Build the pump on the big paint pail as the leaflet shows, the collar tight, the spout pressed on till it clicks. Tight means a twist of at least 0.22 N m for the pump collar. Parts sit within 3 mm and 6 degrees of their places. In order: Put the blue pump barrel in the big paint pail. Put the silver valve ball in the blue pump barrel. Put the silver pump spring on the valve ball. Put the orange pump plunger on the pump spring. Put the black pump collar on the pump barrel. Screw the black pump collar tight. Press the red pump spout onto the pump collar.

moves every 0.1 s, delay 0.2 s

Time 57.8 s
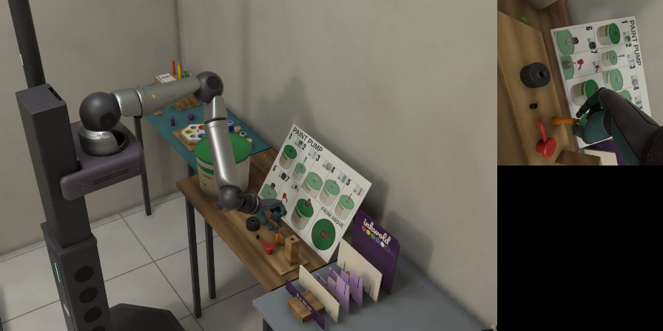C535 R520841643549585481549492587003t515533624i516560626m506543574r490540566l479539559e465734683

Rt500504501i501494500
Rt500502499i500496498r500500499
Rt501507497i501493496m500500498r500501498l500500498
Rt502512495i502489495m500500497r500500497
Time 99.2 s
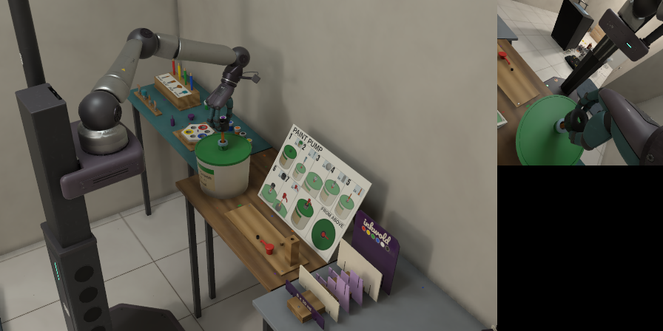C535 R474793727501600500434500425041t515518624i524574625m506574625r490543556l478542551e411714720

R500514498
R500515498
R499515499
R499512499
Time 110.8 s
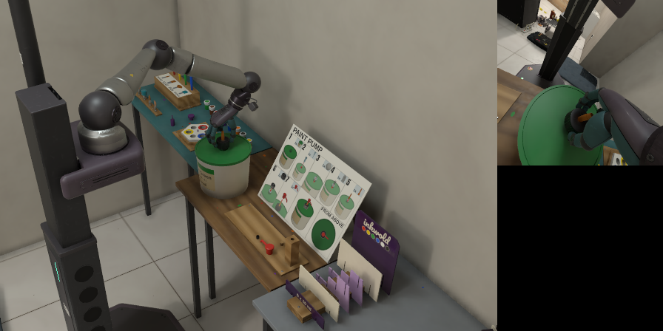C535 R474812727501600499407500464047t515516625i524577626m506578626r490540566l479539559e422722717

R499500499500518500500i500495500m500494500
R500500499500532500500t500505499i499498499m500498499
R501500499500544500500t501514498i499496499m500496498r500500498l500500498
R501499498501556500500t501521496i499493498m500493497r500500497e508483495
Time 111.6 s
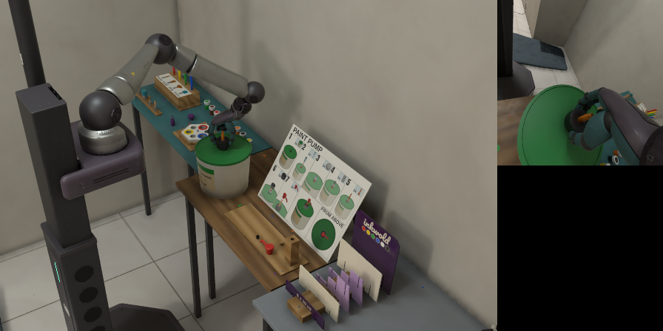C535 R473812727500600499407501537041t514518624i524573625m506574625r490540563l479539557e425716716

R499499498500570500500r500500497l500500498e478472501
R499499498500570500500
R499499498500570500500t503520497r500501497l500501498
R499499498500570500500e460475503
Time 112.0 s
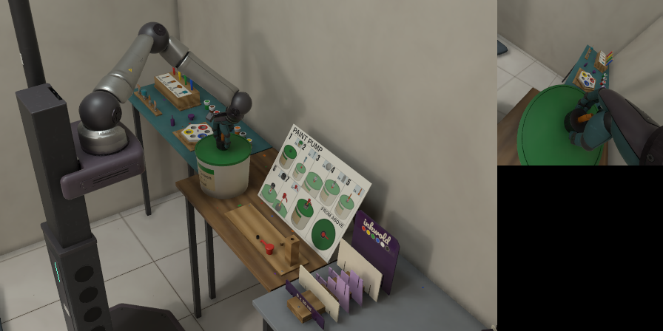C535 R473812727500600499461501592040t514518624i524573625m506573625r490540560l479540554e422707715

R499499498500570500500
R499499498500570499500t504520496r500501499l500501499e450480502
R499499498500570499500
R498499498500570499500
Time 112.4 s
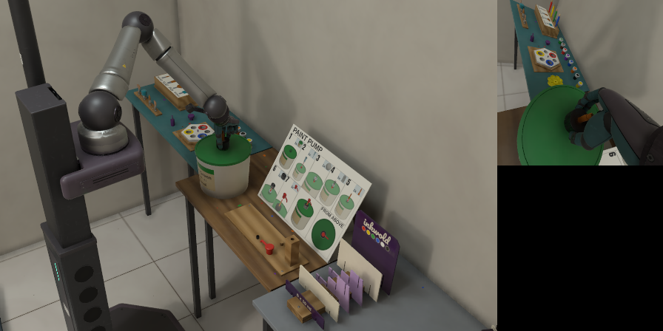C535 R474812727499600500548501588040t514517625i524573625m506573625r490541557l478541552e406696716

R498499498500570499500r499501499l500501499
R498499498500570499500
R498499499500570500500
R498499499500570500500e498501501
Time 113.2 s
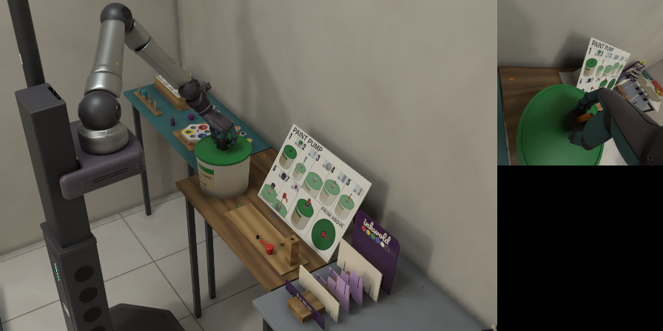C535 R474812726500600501591500459040t516518625i524573625m506573625r490542556l478542551e395691715

R498499500500568501500
R499499500500564501500
R499499500500557501500
R499499500499546501500
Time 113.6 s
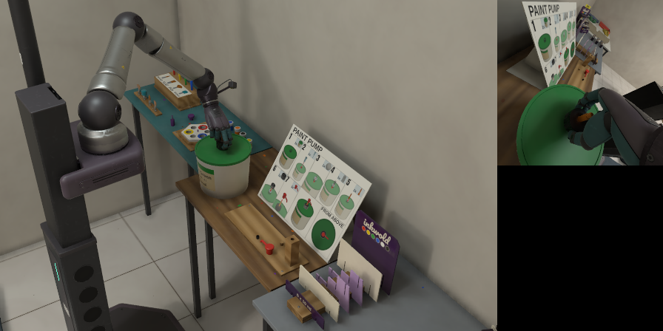C535 R473812727501600501536500407040t516518625i524573625m506573625r490542556l478542551e403699718

R499499499500534501500
R499499499500521501500
hold
hold
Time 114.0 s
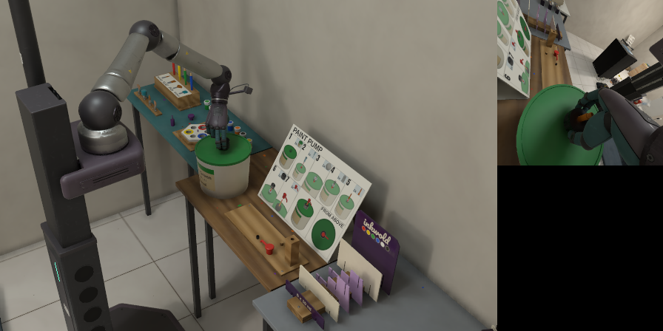C535 R473812727501600500485500401040t516518624i524573625m506573625r490542556l478542551e414706717

hold
hold
Rt500515498i498492499m500493499
R500499499500498500500t500505500i499497500m500498500
R500499499500491500500t500499500i500501500m500501500
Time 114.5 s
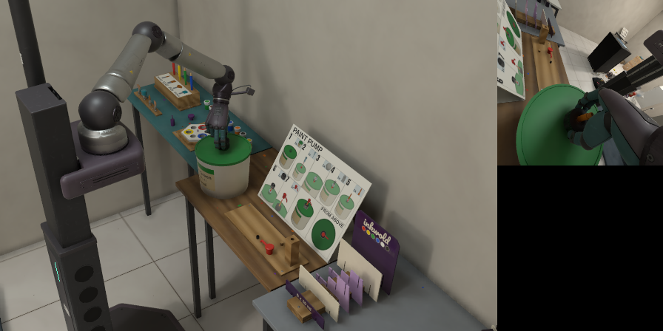C535 R473812727500600500480500402040t517518625i524574625m506573625r490542556l478542551e417707717

R500499499500481499500t500497500i500503500m500503500
R500499499500467499500t500495500i500505500m500505500
R500499498500455500500t499494500i500507500m500508500r500500503l501498503
R500499498500444500500t498496500i500505500r500499504l501497504e463476499
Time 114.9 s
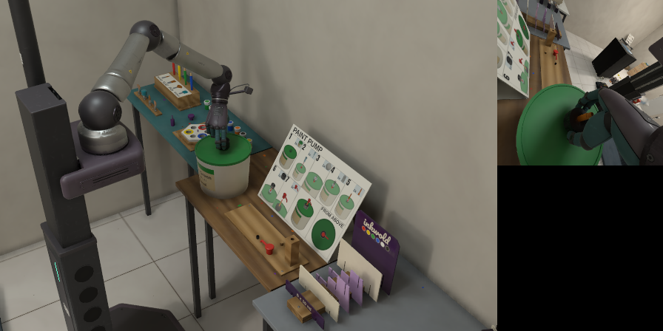C535 R473812727501600500497500400047t517515625i524577625m506577626r490542556l478542551e413705718

R500499498500437500500t498499500m500503500r500500505l500499503
R499499499500432500500r500500504l501498503
R499498499500430499500m500499500r500500504l501498503
R499498499500429499500r500500502l501499503
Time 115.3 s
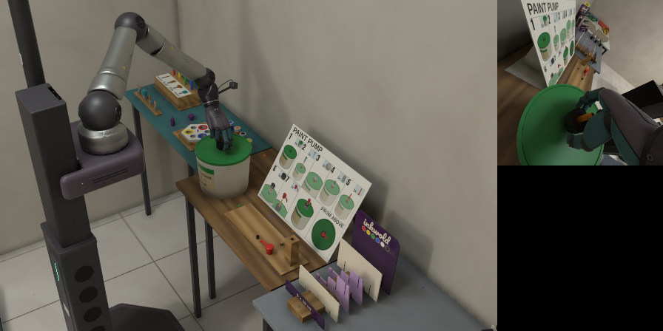C535 R474812727500600501552501414056t515511625i524582625m506583626r490542561l478540555e404699718

R499499499500430499500r500500502
R498499499500430500500l500500501
R498499499500430500500l500500501
R498499498500429500500r500499501l500500501e506507503
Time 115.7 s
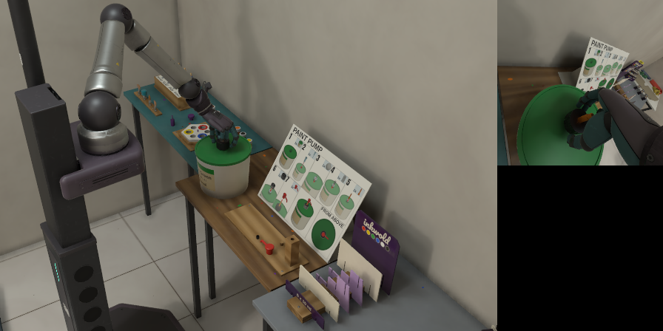C535 R474812727500600500597500477056t515511625i524582625m506582626r490542564l479539558e394692715

R498499498501429500500
R498500498501430501500r500499501e528519507
R498500498501430501500
R499499497501430501500e545522503
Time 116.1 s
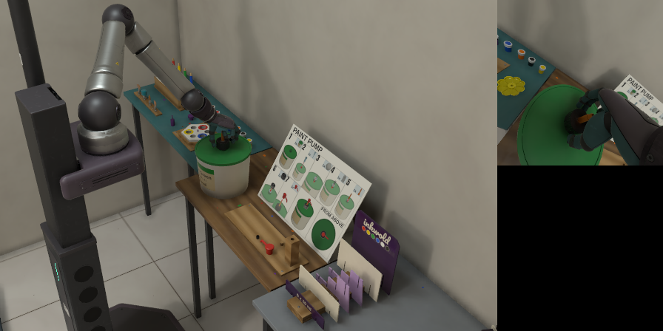C535 R474812727500600500584500554056t515511625i524582625m506582626r490541565l478539559e396692715

R499499497501430501500
R500499496501430501500
R500499496501430501500e541528498
R500500496500430501500
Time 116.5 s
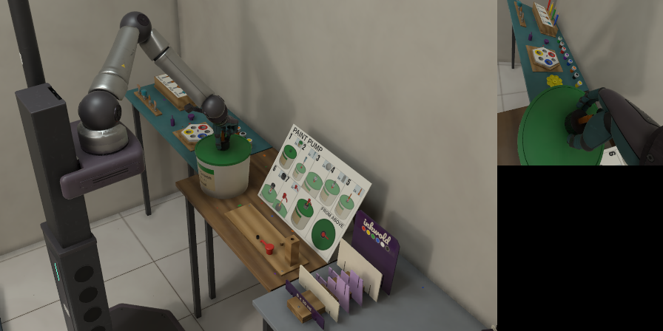C535 R473812728500600499521501598056t515511625i524582625m506582626r490540566l478539559e408699717

R501500496500430501500
R501499496500430501500
R501499497500430501500
R501499497500430500500
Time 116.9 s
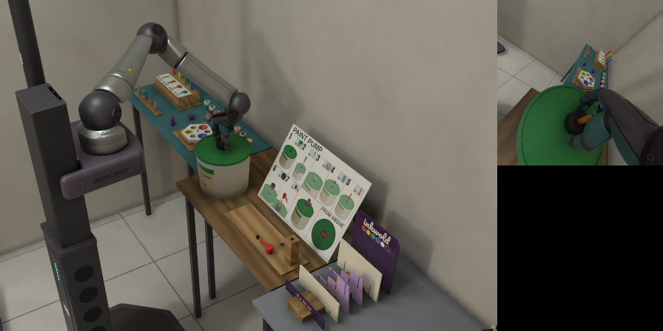C535 R473812727500600499445501584056t515511625i524582625m506582626r490540566l478539559e420707716

R500499498500431500500e505531503
R500500498500436500500
R500500498499443501500
R500499499499454501500
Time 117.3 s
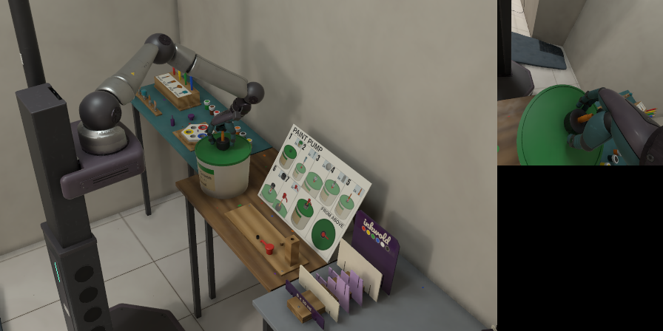C535 R473812727501600500402501520056t515511625i524582625m506582626r490540566l478539559e425716716

R500499499500465500500
R500499499500479500500
hold
hold
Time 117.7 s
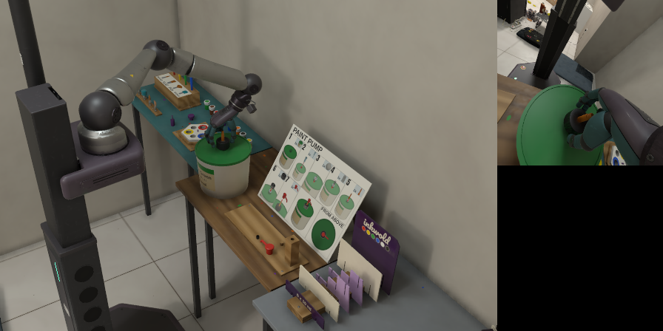C535 R473812727500600500406500467056t515511625i524582625m506582626r490540566l478539559e422723718

hold
hold
Rt500504500i499495500m500494500
hold
R499499499500501500500t500504500i500495500m500494500
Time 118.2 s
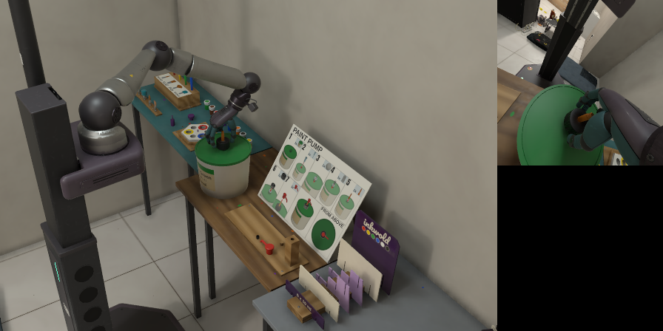C535 R473812727500600499407500464055t515511625i524582625m506582626r490540566l478539559e422723718

R500499499500503500500t500504500i500495500m500494500
R500499499500509500500t500504500i500495500m500494500
R500500498501518500500t500499500i500495500m500499500
R500500498501531500500t500506499i500497500m500496499
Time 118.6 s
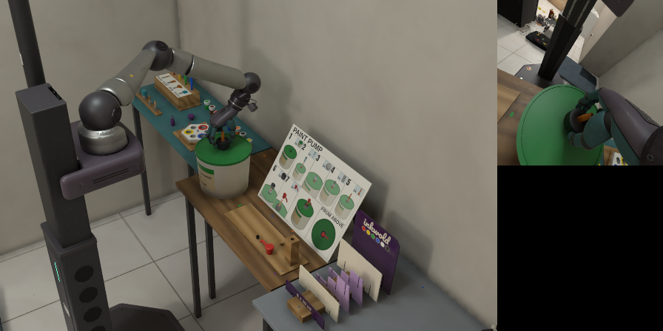C535 R473812727500600499406500466044t515515625i524575626m506574626r490540566l478539559e422723718

R500500498501543500500t501518497i499493499m500491497r500500498l501501499
R500499499500555500500t503529493i498489497m499486495r500500497l501501497
R500499499500562500500t504530492i498487496m499485494r500500497
R500499499500567500500t504531492i499485497m499484495r500500497l501500497e497476498
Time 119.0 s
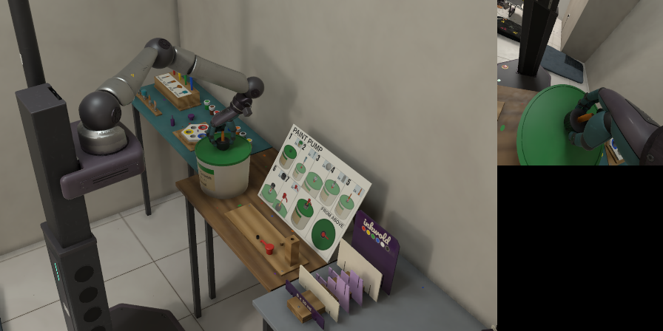C535 R473812727500600499400500509041t514517624i524573626m506573625r490540564l479539558e425719716

R500499498500568500500i499485497r500500497
R499499498500569500500l500500498
R499499498501569500500r500500497l500500498
R499499498501569500500e473472502
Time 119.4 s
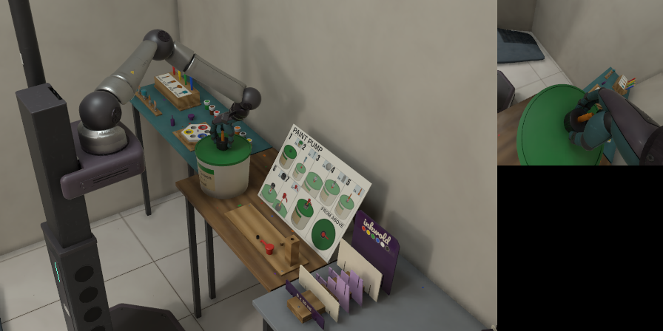C535 R473813727500600499427501569040t514517625i524573625m506573625r490540561l479539555e424713715

R499499498500569500500r500501497l500501498
R499499498500568500500
R498499498500568500500e455477503
R498499498500568500500
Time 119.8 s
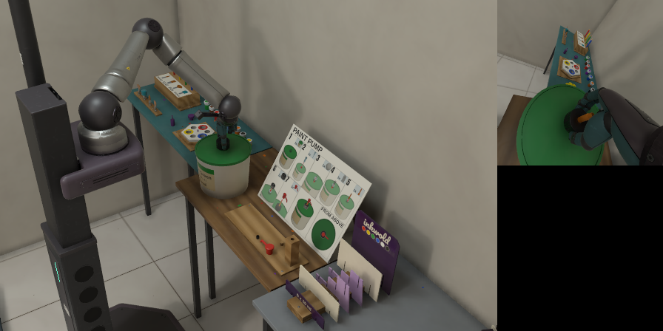C535 R474813727499600500497500600040t514517625i524573625m506573625r490541558l479540552e417703716

R498499498500569500500t505531492r500501499l500501499e450482501
R498499498500569499500
R498499498499569499500
R497499498499569499500r499501499
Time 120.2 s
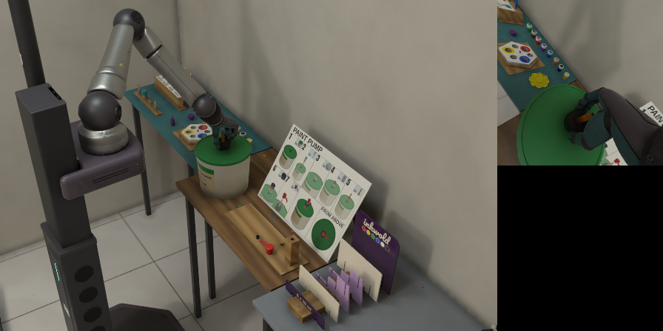C535 R474813727499600501568500574040t514517625i524573625m506573626r490542557l478541551e403696716

R497499499499569500500
R497499499500569500500e496498499
R497499500500569500500
R497499500500568500500
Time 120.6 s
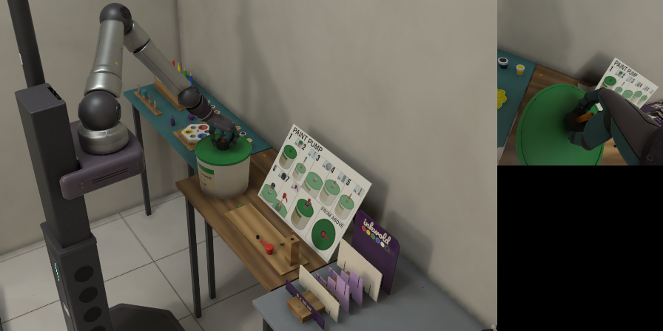C535 R474813727500600501600500504040t515517625i524573625m506572626r490542556l478541551e394691715

R498499500499568500500
R498499501499568501500
R498499501499568501500e538528506
R498499501500563501500
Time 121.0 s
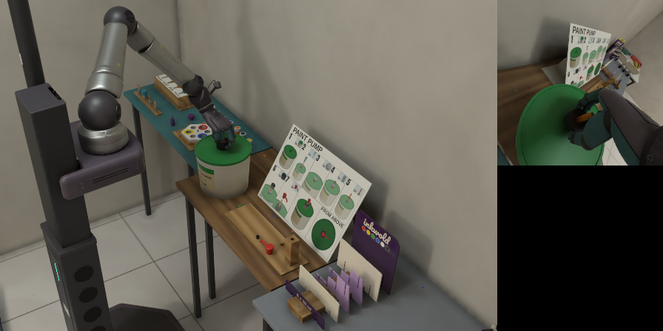C535 R474813726501600501574500433040t516517625i524573625m506572625r489543556l478541551e396694716

R499499501500557501500
R499499501500547501500
R499499500500537501500
R498499500500526501500
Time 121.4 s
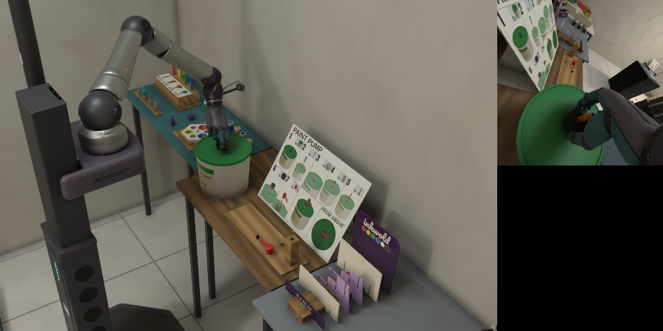C535 R474813727501600500513500401040t513518624i525572625m506573626r489543556l478541551e408702718

R499499500500518500500
R499499500500511500500
hold
Rt509530492i496485496r500501500
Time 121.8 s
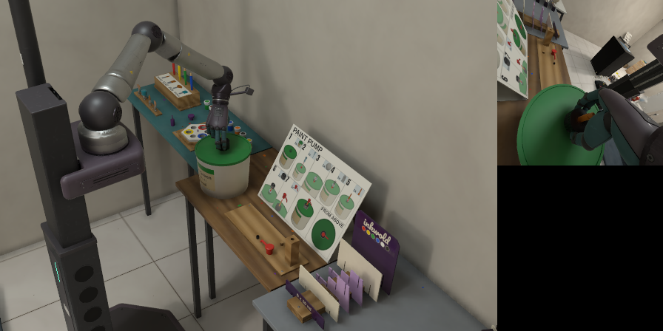C535 R474813727501600500483500401040t512518624i525572625m506573626r489543556l478541551e416707717

hold
hold
R500499499500500500500t511530492m500483494
hold
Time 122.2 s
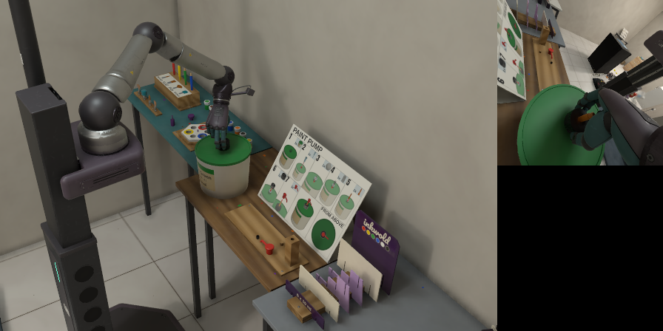C535 R474813727501600499480500402040t511518624i524572625m506573626r490543556l478541551e417707717

hold
hold
R500499499
Rt512530491
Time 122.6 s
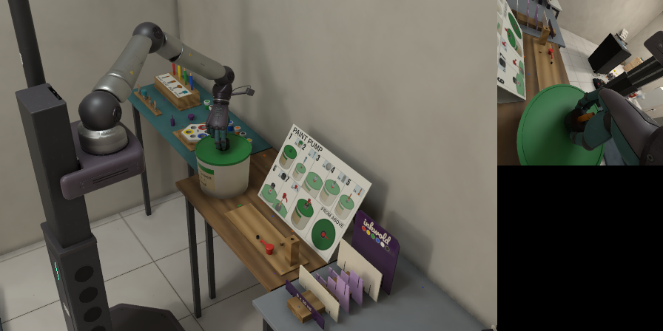C535 R474813727501600499481499402040t512518624i524572625m507573626r490543556l478541551e417707717

hold
hold
R500499499500500500500
hold
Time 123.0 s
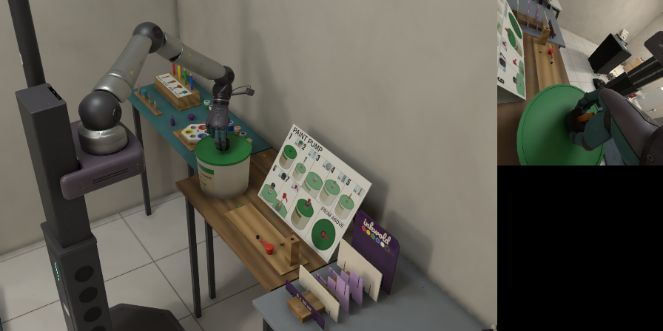C535 R474813727501600499481499402040t513518624i524573625m507573626r490543556l478541551e417707717

hold
Rt512530492
Rt510525495i497487497m499486496
R500499499501502500500t504510499i499495499m499495499
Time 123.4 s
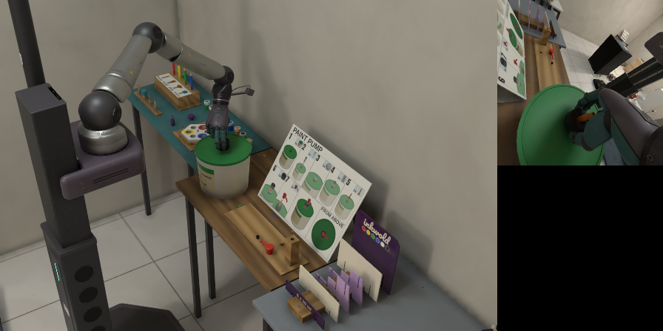C535 R474813727501600499482499402040t513518624i524573625m507573626r490543556l478541551e417708717

R499499499t500499500i500501500m500501500
Rt500497500i500503500m501503500
Rt500495500i500505500m501504500
Rt501493500i499509500m500508499r500500503l501498502
Rt502496500i499507500r500498506l501498505
